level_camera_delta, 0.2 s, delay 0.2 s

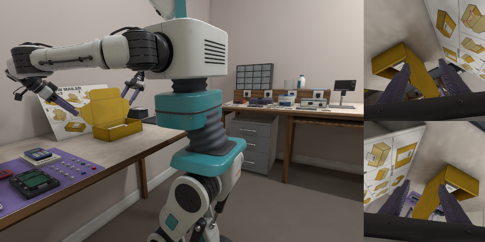R -368 144 1185, -39 71 -58, 92 24 -32, 64. L -543 143 912, 39 71 59, -64 -24 73, 64. Base. Camera 300, -1 23 97, 100 4 0

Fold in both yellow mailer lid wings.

R516500480500500500500 L519500497500500500500
